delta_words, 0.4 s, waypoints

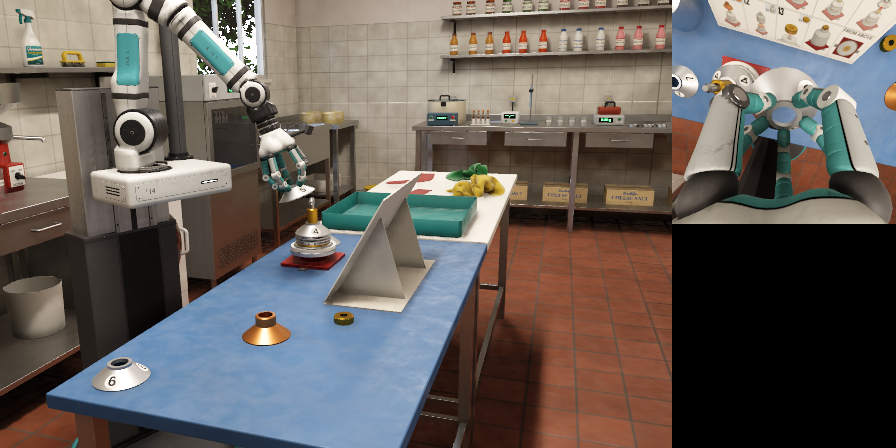R -124 285 1629, 35 94 -4, -81 28 -52, 40, tips 0 -28 146, 27 -9 146, 17 23 146, -16 22 145, -27 -8 146. Base. Camera 543, 0 24 97, 100 2 0

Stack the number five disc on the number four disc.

R right 48 down 16 away 129 ccw 17 tipleft 21 close 15t500503499i496501498m497496498r502497498l504501499
